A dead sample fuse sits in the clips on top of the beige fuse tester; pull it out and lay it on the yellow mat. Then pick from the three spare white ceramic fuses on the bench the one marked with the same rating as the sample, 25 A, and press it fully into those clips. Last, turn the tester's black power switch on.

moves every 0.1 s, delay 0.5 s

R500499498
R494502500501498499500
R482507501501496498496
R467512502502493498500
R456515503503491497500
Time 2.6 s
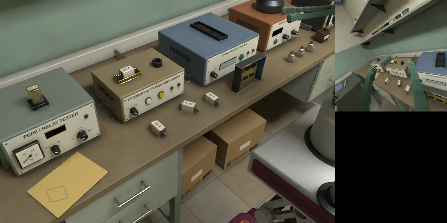C541 R589594475402515513516519597096e639511423

R450517504504490496500
R448517504504490495496
R448517503504490495500
R448518503504490495497
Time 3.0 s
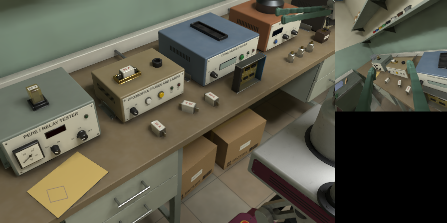C541 R584596475402517509512518598092e638511424

R449518504504490495500
R450518504504491495500
R449517504504491495500
R449518504504491495495
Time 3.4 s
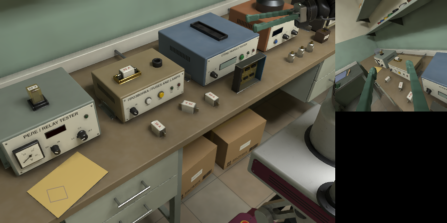C541 R559605477403523493496512599088e626515434

R450518504504490496500
R450517504504490496500
R450517504504491496500
R449517504504491495496
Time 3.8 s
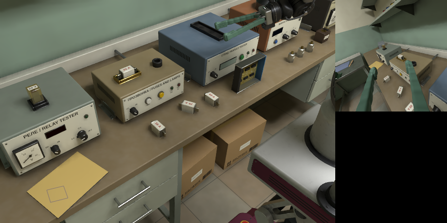C541 R538612479406529481483508598085e617519441

R449517504504491495500
R450518504504491496497
R451518504504491496500
R450517504504491496500
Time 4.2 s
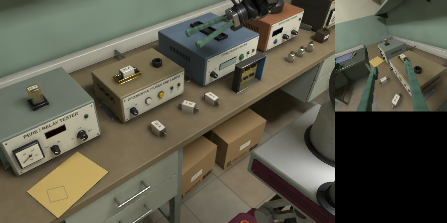C541 R516619481412536468467504594080e603527448

R452516503504491496500
R455516503504491496500
R461513502503493497497
R471510500502495498500
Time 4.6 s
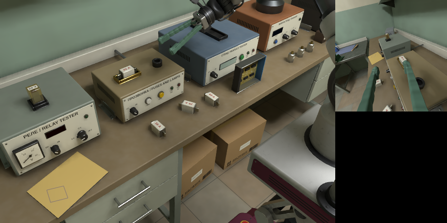C541 R493627483421543457453502588073e586538453

R483507498502497498500
R495503496501499499500
hold
hold
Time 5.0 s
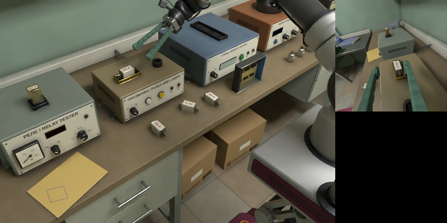C541 R469635485432551448440501580070e563560455

hold
R502499497
R502500496500500500494
R500507493
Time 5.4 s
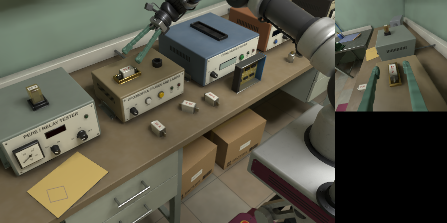C541 R464638485435553446437501578070e558567454

R496515489499500500487
R492521487
R492522486500500501495
R494520487
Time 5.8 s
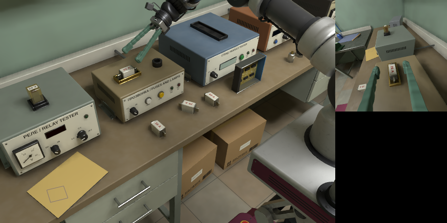C541 R464637486434553447437500578070e558567455

R495516489
R498509492
R501502494
hold
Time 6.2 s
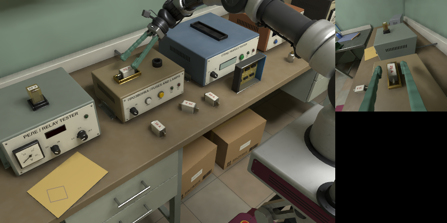C541 R461644483435553446437501578053e556571454

hold
R504500495499500499500
hold
R504501493499500500460
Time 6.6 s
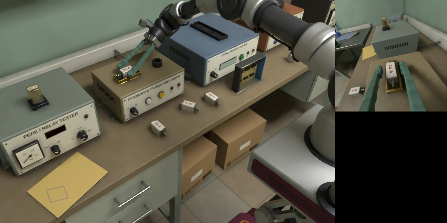C541 R458650481434553446437500578052e554576454

R504501492499500500460
R504501493499501500460
R504501494499501500471
hold
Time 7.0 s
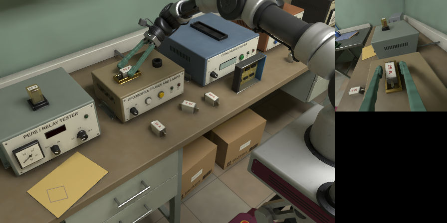C541 R458650481434553446437500578052e554576454

hold
R504497495
R503490496
R503482496
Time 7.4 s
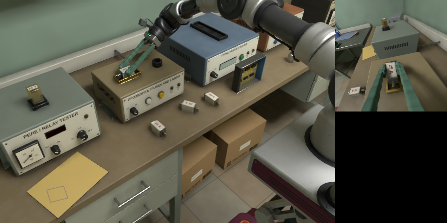C541 R458650481434553446437500578027e554576454

R503475496
R503474496
R505487495
hold
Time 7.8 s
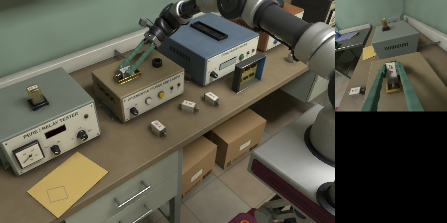C541 R458650481434553446437501578027e554575454

hold
hold
R504499494500500500500
hold
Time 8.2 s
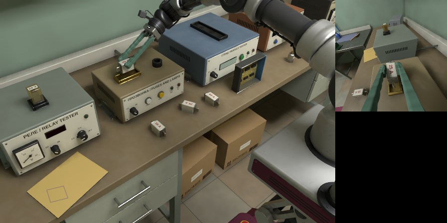C541 R458641481434553447437500578027e555570453

hold
Re500536507
Re505536509
R505499496e503536509
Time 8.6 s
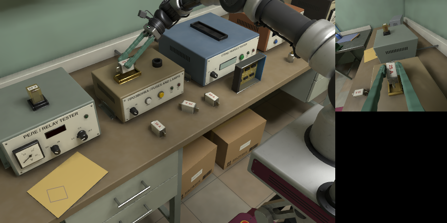C541 R458642481434553446437500578027e555570453

Re499537507
Re497537505
R503500494e495538504
Re493538503
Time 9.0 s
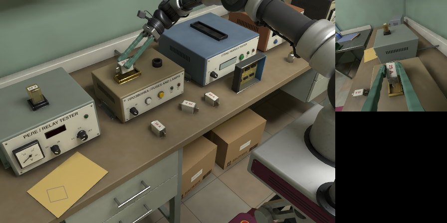C541 R458642481434553446437500578027e558571455

R502499493e492536501
Re491537501
Re490537500
R502497490500501501500
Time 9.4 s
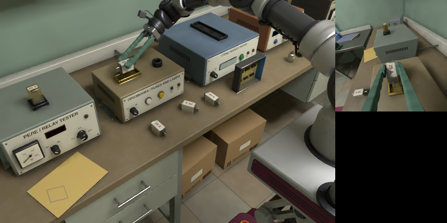C541 R458642481434553447437500578027e564574459

R501497478500503501500
R498495466500506501500
R498496459500508500500e509490502
R499496455500508500500
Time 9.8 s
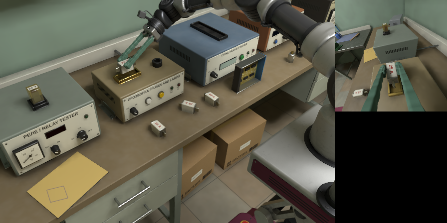C541 R458642481434553447437501578027e568579462

R499495451500509500500
R499496448500509500500
R498496446500509500500
R498497447500509500500
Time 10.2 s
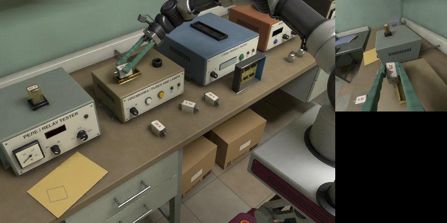C541 R457642469430553452444500583027e578569464

R496498448500510500500
R492502448500510500500
R488508449500510500500
R483515452500510500500e465527497
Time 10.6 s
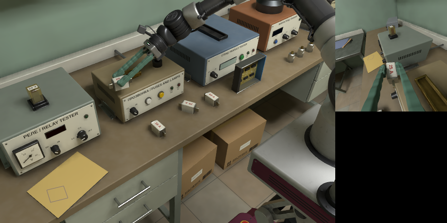C541 R456641450425553462455500589027e583562463

R479520457500511500500e456535493
R476524461500511501500e454538490
R474528465500510501500e451541485
R472531469500510500500e453543482
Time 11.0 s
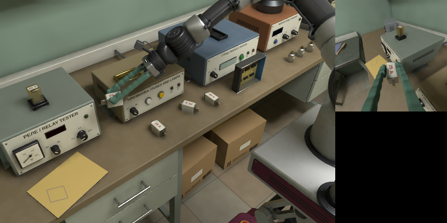C541 R453641428420553473468500595027e583560463

R471532471501510500500e455544478
R471532471501510500500
R471532470501510500500
R472528472501509500500
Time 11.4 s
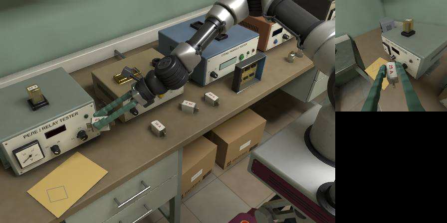C541 R442653408416553487485500599027e562577459

R475528475500509500500
R479525479500508500500
R487520487
R495515494500502500500
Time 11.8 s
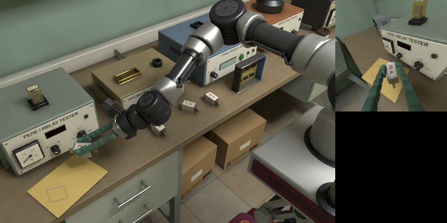C541 R429667396415553500500500600027e543594447

R499513498
R500511498
hold
hold
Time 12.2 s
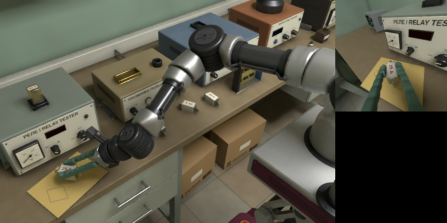C541 R420677387416553508510500599027e533604436

R502501500501500500523
hold
hold
hold
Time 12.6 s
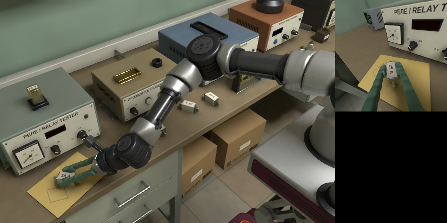C541 R419683386416553509511500599027e531609433

R501498499
R504489498
R510478498
R520470505500501500500
